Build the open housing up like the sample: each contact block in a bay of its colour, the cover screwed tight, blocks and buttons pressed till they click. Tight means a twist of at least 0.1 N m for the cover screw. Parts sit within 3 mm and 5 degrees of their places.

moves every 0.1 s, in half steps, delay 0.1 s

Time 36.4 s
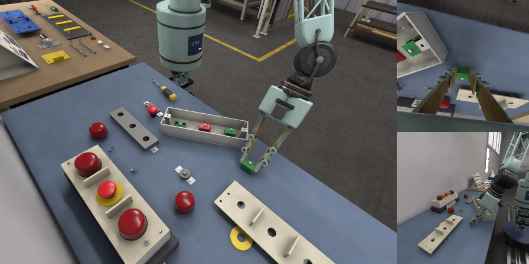C548 R557630342470588464577500436039e550465441

hold
R500502500500500500515
hold
hold
hold
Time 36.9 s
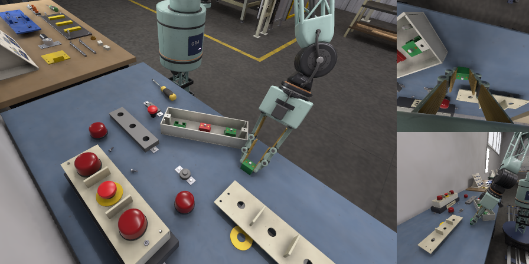C548 R557631342470588464577500436049e550466441

hold
hold
R500498500
R500490500
R500482500501504498500
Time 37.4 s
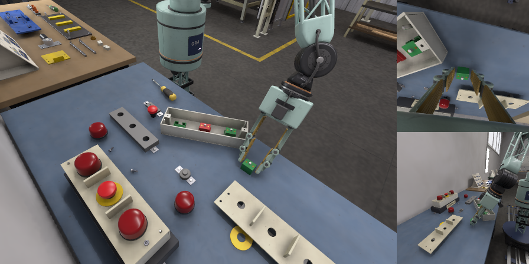C548 R557630342470588464577500436054e550466441

R500472500500520493500
R498468499502538487500
R497468498503552482500
R496472495503560480494
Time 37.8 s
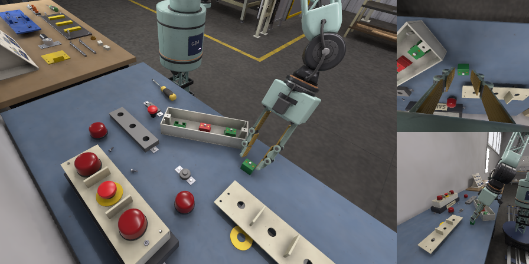C548 R557623342469591472558495419054e548463441

R496478495502562477500
R495484496502562477500
R494490495505564476500
R495494494505564476500
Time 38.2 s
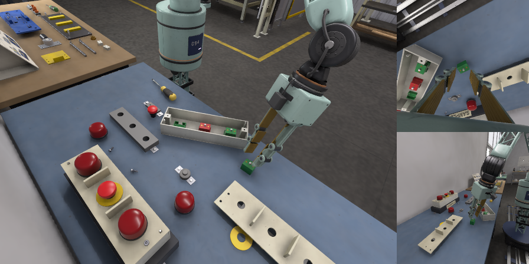C548 R557620341474595485519489402048e544464439

R495498494503562475500
R496502495502562477500
R495508494502562477500
R496514495502562477500
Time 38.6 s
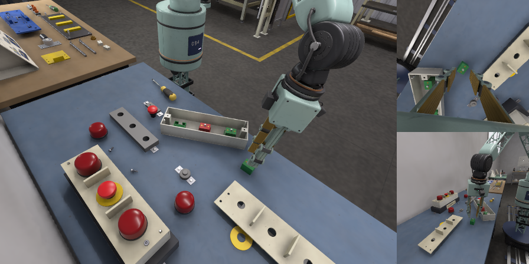C548 R556619340486599496470492405048e537467435

R496514499501554478500
R498514499501542481500
R498512499501524488500
R498512499502510494500
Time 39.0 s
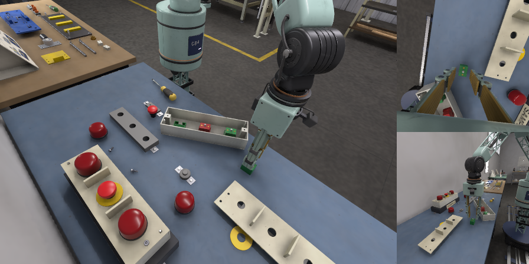C548 R555622339499600500437499423048e529468431

hold
hold
R499500502
hold
